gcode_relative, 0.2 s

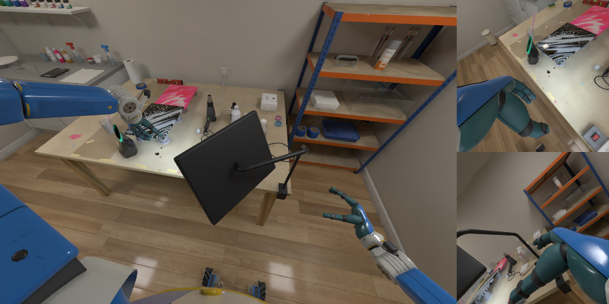R 474 -286 338, 37 93 -9, 93 -37 1, 96, tips 15 -12 123, 21 106 124, 4 106 125. L 588 452 424, 24 -44 -87, -10 -90 43, 58, tips 15 -11 125, 21 -84 126, 4 -83 125. Base. Camera 125 24 913, 66 14 -74, 21 -98 0

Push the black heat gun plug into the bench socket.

T2 G91 G1 X0.1 Y-0.3 Z0.1 A0.0 B0.0 C0.0 S57.4
M100 (base) -15.7 18.8 -1.2
